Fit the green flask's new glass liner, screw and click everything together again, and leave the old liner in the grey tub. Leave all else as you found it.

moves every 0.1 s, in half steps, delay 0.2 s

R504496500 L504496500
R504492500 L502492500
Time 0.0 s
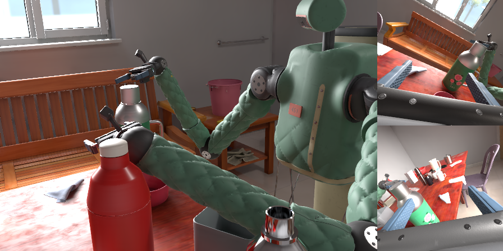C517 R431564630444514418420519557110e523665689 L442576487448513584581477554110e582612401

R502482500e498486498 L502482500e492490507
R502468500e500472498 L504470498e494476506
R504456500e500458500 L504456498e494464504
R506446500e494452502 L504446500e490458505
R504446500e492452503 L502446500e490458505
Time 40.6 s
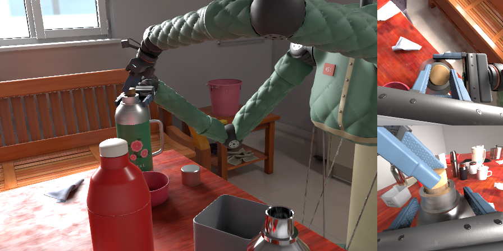C517 R445575565480514403402500521092e547641664 L444563569446581522537500593037e552499458

L503496497501482503500
L502518496500476500500e486502529
L498518495500476500500e486496533
L500514496500476500500e488500530
L502510496500482500500
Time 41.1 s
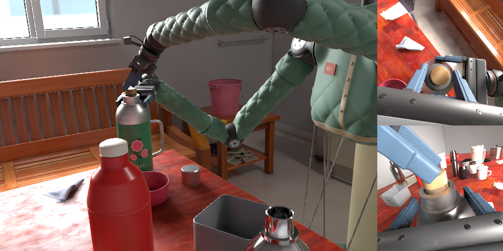C517 R446575566479515403402499521092e548640665 L444561569442580516526500597050e552496460

L503506497498488499500
L502500496500494500500
hold
hold
L503498499500500500460
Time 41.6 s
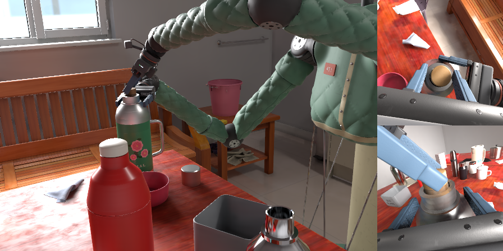C517 R445575566479515403402499521092e547640665 L443564568440580507512500599050e551494464

L503498499500500500460
L503498499500500500460
L502498494498500499490
L502498494498498499490
L502492494500498500490
L504486495
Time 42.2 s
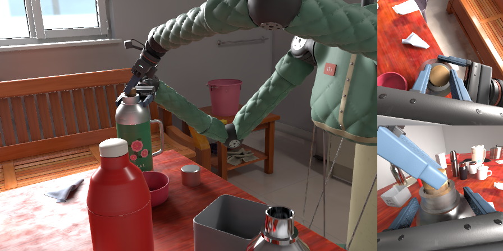C517 R445575565480515403402499521092e547641664 L444564568440580507512500599038e551495465

L504482495
L506476496
L505472498
L507470499
L507470499
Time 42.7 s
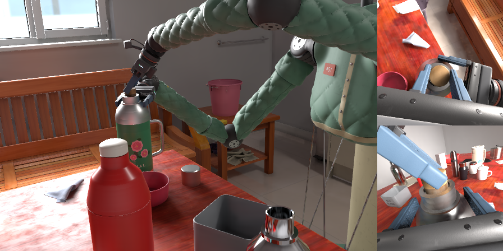C517 R445575565480514403402499520092e547641664 L443564568441580507511499599038e551495464

hold
hold
hold
L505486498499508502513
L504494500499514502500
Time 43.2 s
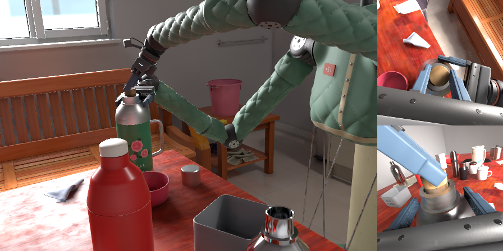C517 R445575565480514403402499520092e547641664 L443562568441581507511500599037e551494464

L504502500499514502500
L504516500499512502500
L501518498500508500500
L501508498
hold
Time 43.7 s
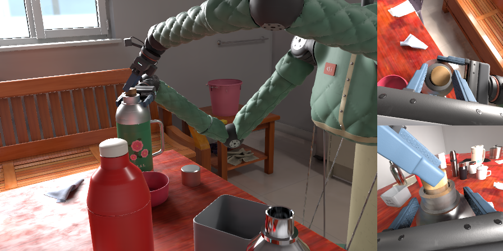C517 R446575566479515403402499521092e548641665 L444562568441580512520500598050e551495462

L504498500500500500460
L503498499500500500460
L502498496500500500460
L500498496500500500490
L502498496500500500490
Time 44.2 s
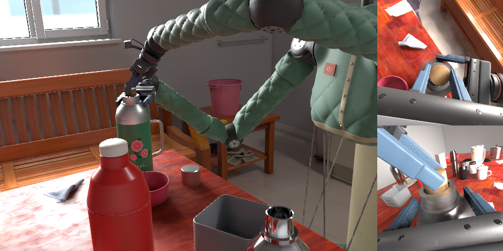C517 R445575565479515403402499521092e547641665 L444564569441580513521500598038e551496462

L502492496499500502490
L502486494
L502482494
L504478495
L505474498
L505470498
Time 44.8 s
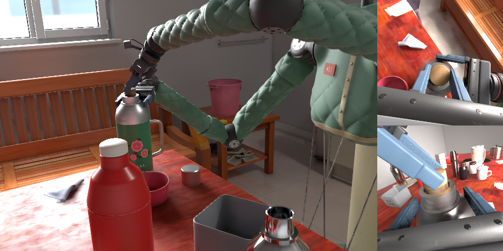C517 R445575565480515403402500521092e547641664 L444564568442580513521500598038e551497462

hold
hold
hold
L505482498501506503513
L504490500501512503500e497512497
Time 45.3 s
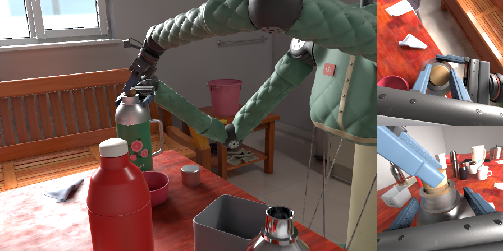C517 R445575565480514403402500521092e547641664 L444563568442581513521500598037e551496462

L504498500501514503500
L505510498499514502490
L502520496500508500460
L499508497500504500460
L500506496500500500490
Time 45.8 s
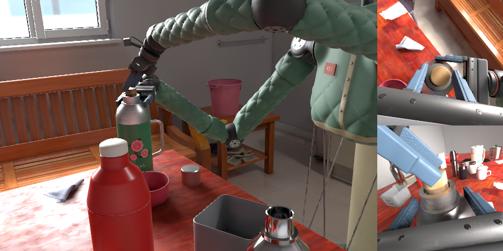C517 R446575566479515403402499521092e548640665 L444562569442580518530500596050e552497460

L502504496500500500490
L502498496498500499490
L502492494
L504488495
L504484495
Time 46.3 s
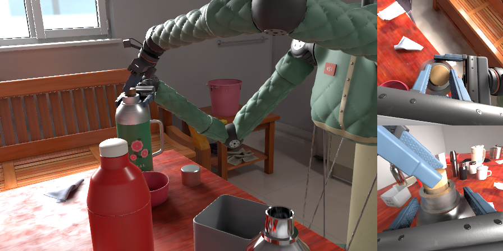C517 R445575565479515403402499521092e547640664 L444563569443580519531500595037e552498459

L506480496
L505476498
L505476498
hold
hold
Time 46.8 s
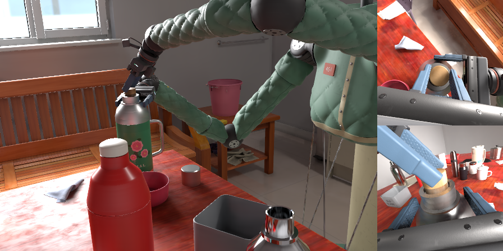C517 R445575565480514403402499520092e547641664 L443562568444581519531500595037e552497460

L506484496501492503513
L506488496501484503500
L504494495499474502500
L502502494499468502500
L501516498500472500500
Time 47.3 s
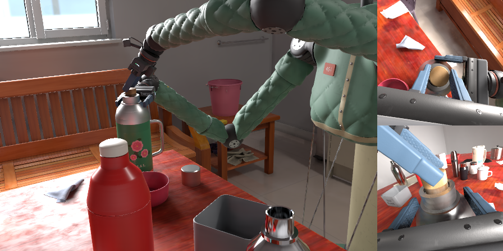C517 R445575565480514403402499520092e547640664 L444561568442580515524500597049e552496460

L501514498500480500500
hold
hold
hold
L503498499500500500460
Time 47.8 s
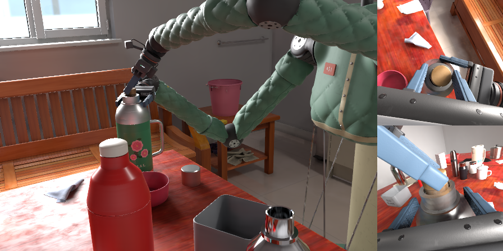C517 R445575566480515403402499520092e547640665 L444564568440580504507500600050e550494465

L503498499500500500460
L503498499500500500460
L503496499500500500460
L502498494500500500490
L502498494500500500490
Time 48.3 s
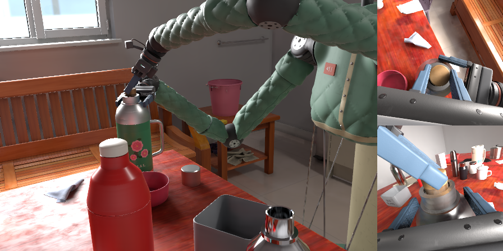C517 R445575565480515403402499521092e547640664 L444564568440580504507500600038e550494466

L502494494498500499490
L502488496
L503482497e498496510
L504478495
L506474496
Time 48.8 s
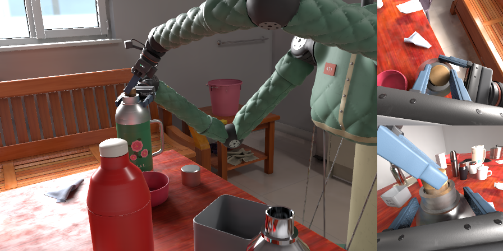C517 R445575565480515403402499521092e547640664 L444564568440580504507500600037e550494466

L506470496
L505468498
hold
hold
hold
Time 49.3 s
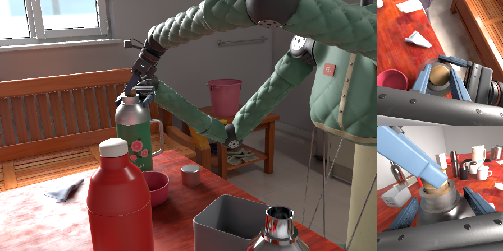C517 R445575565480514403402499520092e547641664 L444563568441581504507500600038e551493466

hold
L505486498501504503513
L505494498501510503500
L505504498499514502500
L503522499499512502500
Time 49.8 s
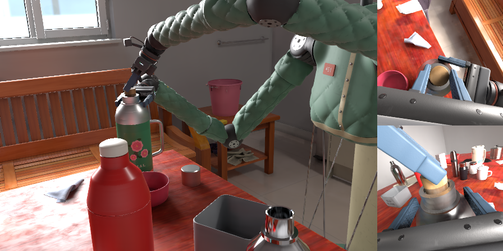C517 R445575565480514403402499520092e547641664 L443561568441580506509500600049e551493465

L498518499500508500500
hold
hold
L504498500500500500460
L503498499500500500460
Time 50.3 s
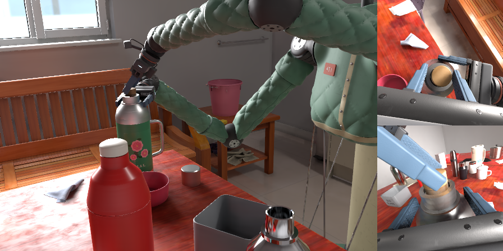C517 R445575566480515403402500521092e547640665 L443564568441580510517500599050e551495463

L503498499500500500460
L500498494500498500462
hold
L502492494
L504486495
L503482497
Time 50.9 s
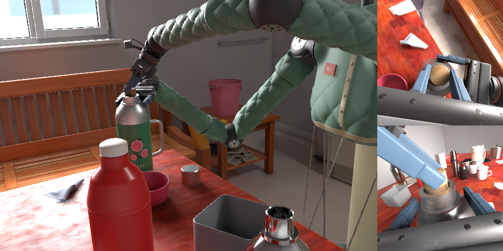C517 R445575565480515403402499521092e547640664 L444564568441580510516500599037e551496463

L503478497
L505474498
L506470496
hold
hold
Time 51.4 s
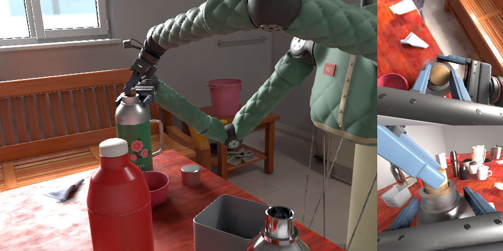C517 R445575565480514403402499520092e547641664 L444563568442581510516500599038e551495463

hold
hold
L504480500498506504513
L504486500498514504500
L504492500501522503500
L504518500500524500500e495534487
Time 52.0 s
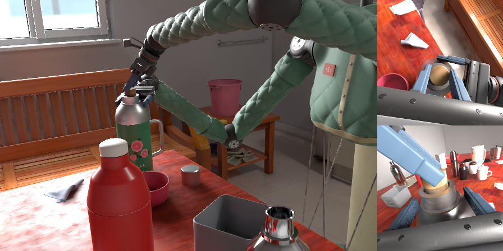C517 R445575565479514403402500521092e547641664 L444562568442581510517500599037e551495463

L501522498500520500500e492534492
L500514500500514500500e493528497
L502506501500508500500e493522501
Le494514504
hold
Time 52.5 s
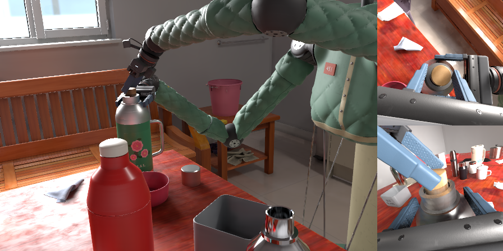C517 R445575566479515403402500521092e548640665 L444563569443580520534500594050e552498459

L503498497500500500460
L503498497500500500460
L503498499500500500460
L500498496500500500490
L502498496500500500490
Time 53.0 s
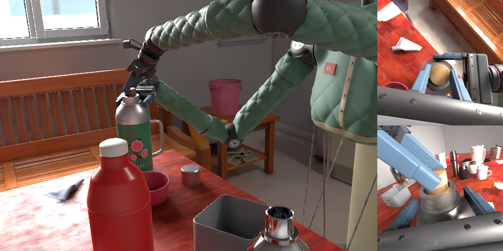C517 R445575565479515403402499521092e548640664 L444564569444580521536500593038e552499459

L502492496500500500490
L502486494
L502482494
L504476495
L505474498
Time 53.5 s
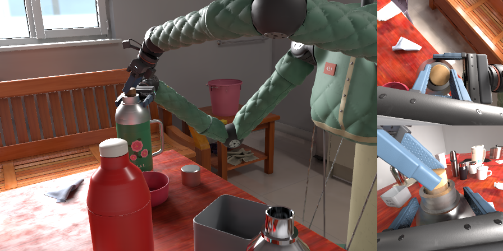C517 R445575565479515403402499521092e547640664 L444564569444580522536500593037e552499458

L505470498
hold
hold
hold
hold
